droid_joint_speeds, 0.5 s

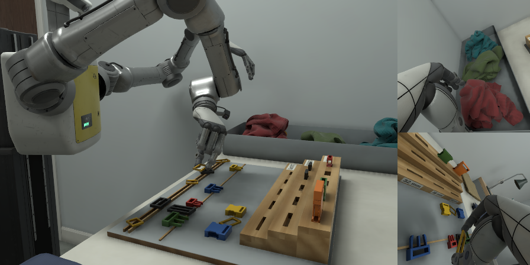R joints 118 37 -121 106 -80 98 -44, 480 -200 95, -27 -33 -91, 41 -89 20, 28, tips 13 18 134, 16 76 135, 7 48 69, -11 45 61. L joints 61 73 -22 124 75 -100 56, 591 325 294, 0 0 -100, -100 0 0, 104, tips 9 10 133, 25 -112 135, 6 -113 135, -11 -113 131. Torso joints 591. Base. Camera 490 -987 329, -3 98 -19, 100 3 0

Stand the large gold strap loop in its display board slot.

[0.03, 0.28, -0.13, -0.06, -0.38, -0.20, 1.05, 0.87, -0.002, 0.001, 0.000, 0.000, 0.000, 0.000, 0.000, 0.002, -0.002, 0.000, 0.002, -0.001, 0.00, 0.00, 0.00, 0.00, 0.00, 0.00, 0.00, 0.00, 0.000, 0.000, 0.000, 0.000, 0.000, 0.000, 0.000, 0.000, 0.000, 0.000, 0.000, 0.000, 0.000, 0.000, 0.000, 0.000]
